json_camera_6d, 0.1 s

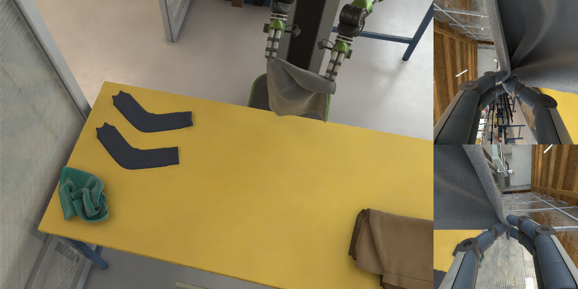R 188 -310 1451, -23 89 -39, -5 -41 -91, 0, tips 0 -6 145, 12 9 148, -12 9 148. L 402 -239 1473, -39 86 -33, 7 39 92, 0, tips 0 9 145, 12 -6 147, -12 -4 147. Base. Camera 2328, -3 -47 -88
{"right": {"position": [0.188, -0.310, 1.451], "rotation": [0.972, 0.192, -0.138, -0.048, -0.411, -0.911], "gripper": 0.000, "thumb": [0.000, -0.006, 0.145], "index": [0.012, 0.009, 0.148], "middle": [-0.012, 0.009, 0.148]}, "left": {"position": [0.402, -0.239, 1.473], "rotation": [-0.916, -0.340, 0.212, 0.070, 0.386, 0.920], "gripper": 0.000, "thumb": [0.000, 0.009, 0.145], "index": [0.012, -0.006, 0.147], "middle": [-0.012, -0.004, 0.147]}, "base": [0.000, 0.000, 0.000]}

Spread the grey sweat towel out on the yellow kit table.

{"right": {"position": [0.188, -0.310, 1.451], "rotation": [0.972, 0.192, -0.138, -0.048, -0.411, -0.910], "gripper": 0.000, "thumb": [0.000, 0.011, 0.137], "index": [0.012, -0.005, 0.141], "middle": [-0.012, -0.007, 0.141]}, "left": {"position": [0.403, -0.239, 1.473], "rotation": [-0.916, -0.340, 0.212, 0.070, 0.386, 0.920], "gripper": 0.000, "thumb": [0.000, -0.025, 0.123], "index": [0.012, 0.021, 0.131], "middle": [-0.012, 0.024, 0.130]}, "base": [0.000, 0.000, 0.000]}
